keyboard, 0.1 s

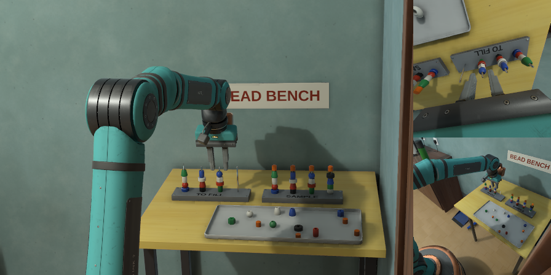R 1 659 1799, 4 98 20, -98 0 19, 27. Camera 757, -2 30 95, 100 5 0

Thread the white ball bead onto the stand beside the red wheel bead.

> d6 r4 s13 k1
